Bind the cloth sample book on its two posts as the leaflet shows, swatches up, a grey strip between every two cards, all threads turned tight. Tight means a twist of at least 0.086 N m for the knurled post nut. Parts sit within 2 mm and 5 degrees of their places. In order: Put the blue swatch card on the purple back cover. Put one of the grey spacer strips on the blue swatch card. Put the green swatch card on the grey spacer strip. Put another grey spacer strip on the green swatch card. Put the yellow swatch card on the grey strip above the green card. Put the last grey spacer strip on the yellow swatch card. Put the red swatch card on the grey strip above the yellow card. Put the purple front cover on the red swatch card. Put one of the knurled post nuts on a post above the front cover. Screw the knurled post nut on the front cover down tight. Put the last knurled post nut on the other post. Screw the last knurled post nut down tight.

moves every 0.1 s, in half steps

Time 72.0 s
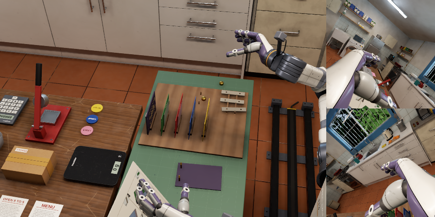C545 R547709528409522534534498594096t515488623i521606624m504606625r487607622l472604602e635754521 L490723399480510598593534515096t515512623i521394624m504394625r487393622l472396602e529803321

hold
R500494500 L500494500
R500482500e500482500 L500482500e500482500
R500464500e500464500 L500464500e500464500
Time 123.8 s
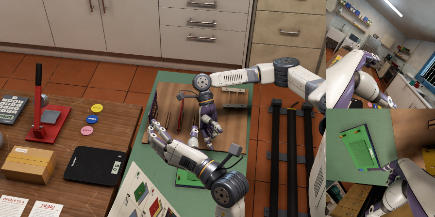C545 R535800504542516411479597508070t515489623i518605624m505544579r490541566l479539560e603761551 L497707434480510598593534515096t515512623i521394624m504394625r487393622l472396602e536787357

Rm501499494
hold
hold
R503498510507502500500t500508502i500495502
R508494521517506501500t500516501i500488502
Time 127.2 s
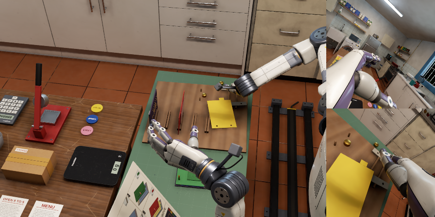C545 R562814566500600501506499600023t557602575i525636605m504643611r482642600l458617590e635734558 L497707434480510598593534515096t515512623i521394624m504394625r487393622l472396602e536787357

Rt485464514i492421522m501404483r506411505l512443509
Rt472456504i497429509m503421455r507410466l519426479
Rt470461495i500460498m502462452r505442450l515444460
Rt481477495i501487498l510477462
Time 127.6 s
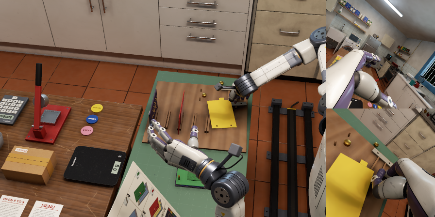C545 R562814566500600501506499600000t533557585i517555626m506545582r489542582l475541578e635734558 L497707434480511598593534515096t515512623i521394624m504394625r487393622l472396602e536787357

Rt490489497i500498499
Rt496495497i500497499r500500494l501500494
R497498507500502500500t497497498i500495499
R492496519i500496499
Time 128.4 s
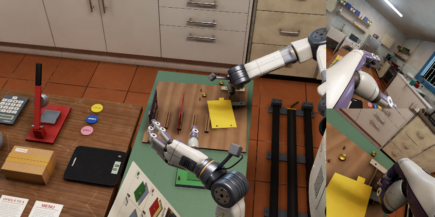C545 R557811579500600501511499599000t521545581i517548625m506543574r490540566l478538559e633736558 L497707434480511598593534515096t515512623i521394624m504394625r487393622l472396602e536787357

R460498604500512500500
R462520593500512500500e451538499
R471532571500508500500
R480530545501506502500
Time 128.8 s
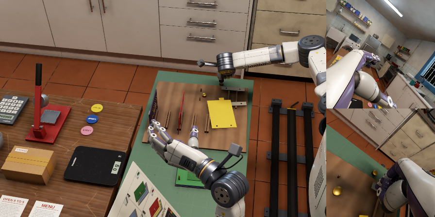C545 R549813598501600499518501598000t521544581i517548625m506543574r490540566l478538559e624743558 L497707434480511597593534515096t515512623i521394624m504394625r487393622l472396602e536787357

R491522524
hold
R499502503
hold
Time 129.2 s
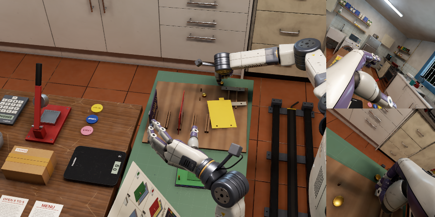C545 R548816601500600500520500598000t521544581i517548625m506543574r490540566l478538559e622745558 L497707434480510598593534515096t515512623i521394624m504394625r487393622l472396602e536787357

hold
hold
R502504499
R502508499
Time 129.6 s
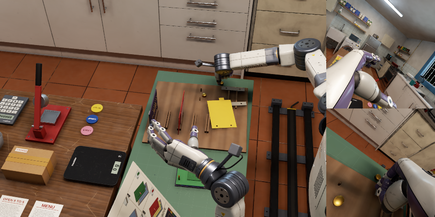C545 R548816601500600500520500598000t521544581i517548625m506543574r490540566l478538559e622745558 L497707434480510598593534515096t515512623i521394624m504394625r487393622l472396602e536787357

R500516500
R500524500
R500528500
R500526500
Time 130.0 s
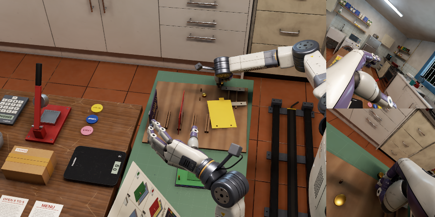C545 R548820601500600500520500598000t521544581i517548625m506543574r490540566l478538559e621747557 L497707434480511598593534515096t515512623i521394624m504394625r487393622l472396602e536787357

R501518502
R504512500
R508506498
R511502498
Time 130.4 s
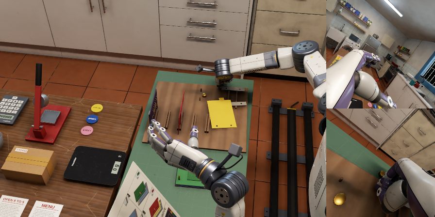C545 R549823601500600500520500598000t521544581i517548625m506543574r490540566l478538559e621748557 L497707434480510598593534515096t515512623i521394624m504394625r487393622l472396602e536787357

R515502498
R518502499
R519502496
R519502496
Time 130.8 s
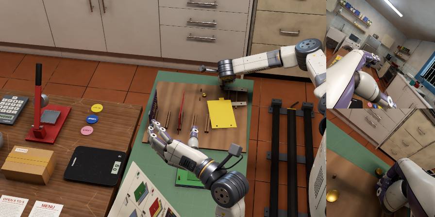C545 R552823600500600500520500598000t521544581i517547624m506543574r490540566l478538559e624746558 L497707434481510598593534515096t515512623i521394624m504394625r487393622l472396602e536787357

R520502498
R520502498
R520502498
R518502499
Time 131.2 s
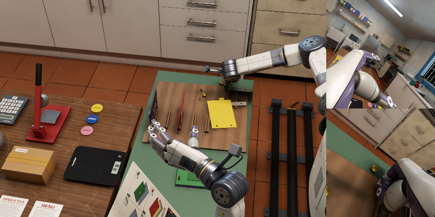C545 R556823599500600500520500598000t521544581i517547624m506543574r490540566l478538559e627743558 L497707434481510598593534515096t515512623i521394624m504394625r487393622l472396602e536787357

R517498497
R515490498i500502501
R509472499
R505454501
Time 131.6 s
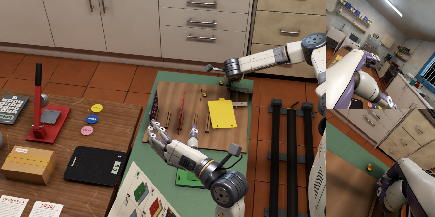C545 R559820599500600500520500598000t521544581i517549625m506543574r490540566l478538559e629741558 L497707435480511598593534515096t515512623i521394624m504394625r487393622l472396602e536787357

R501442502
R497444499i500499500
R496456500
R496472500
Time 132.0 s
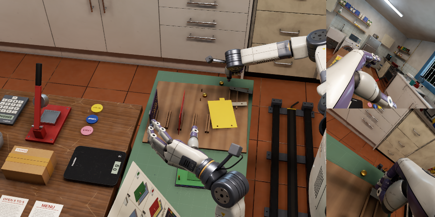C545 R558809599500600500520500598000t521544581i517548624m506543574r490540566l478538559e632737558 L497707434480510598593534515096t515512623i521394624m504394625r487393622l472396602e536787357

R498486501
hold
hold
hold
R498506501500506500500
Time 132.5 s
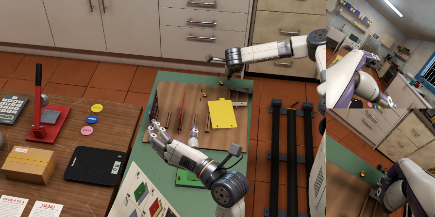C545 R558808599500600500520500598000t521544581i518547624m506543574r490540566l478538559e632736558 L497707434480510598593534515096t515512623i521394624m504394625r487393622l472396602e536787357

R497512499500514500500
R497520499500530500500
R496526498500544500500
R495528499500554500500
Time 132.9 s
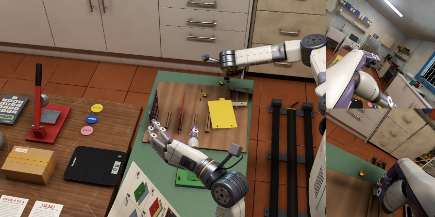C545 R558812599500600500538500592000t521544581i518547624m506543574r490540566l478538559e627741558 L497707434480511598593534515096t515512623i521394624m504394625r487393622l472396602e536787357

R495524499500556500500
R497518499502544499500
R500512500502528499500
R500504500
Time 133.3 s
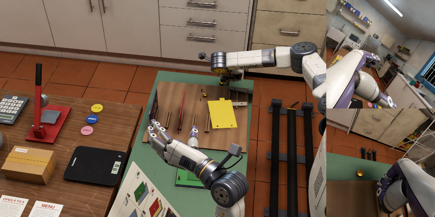C545 R557816599500600500566500575000t521544581i518547624m506543574r490540566l478538559e619749557 L497707434480511598593534515096t515512623i521394624m504394625r487393622l472396602e536787357

hold
hold
hold
R500504500
R500510500
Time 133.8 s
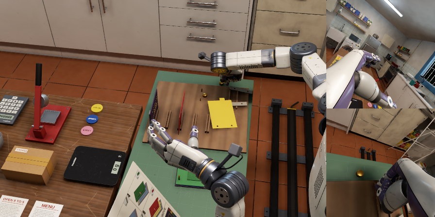C545 R557816599500600500566500575000t521544581i518547624m506543574r490540566l478538559e618749557 L497707434480510598593534515096t515512623i521394624m504394625r487393622l472396602e536787357

R500518500
R500524500
R500528500
R500528500
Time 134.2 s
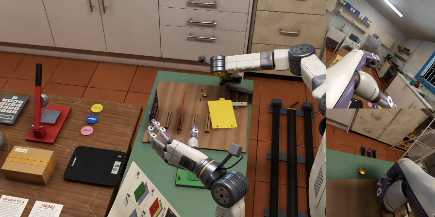C545 R557821599500600500566500575000t521544581i518547624m506543574r490540566l478538559e617751557 L497707434480511598593534515096t515512623i521394624m504394625r487393622l472396602e536787357

R503520501
R504510500
R509504499
R512502497
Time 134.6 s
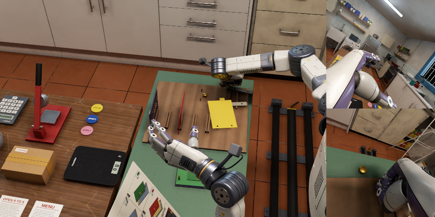C545 R558823599500600501566500575000t521544581i518546624m506543574r490540566l478538559e618751556 L497707434480510598593534515096t515512623i521394624m504394625r487393622l472396602e536787357

R517502497
R521502497i499503501
R521498497
R521492497
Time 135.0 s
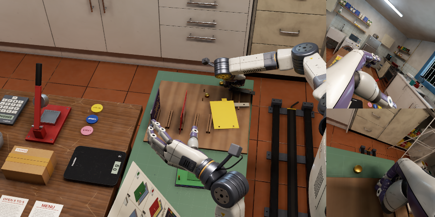C545 R561823598500600501566500575000t521544580i518545624m506543574r490540566l478538559e621750557 L497707434480510598593534515096t515512623i521394624m504394625r487393622l472396602e536787357

R515476498499502498500i499505502
R509458499
R503442501i499505502
R498440501i500501500
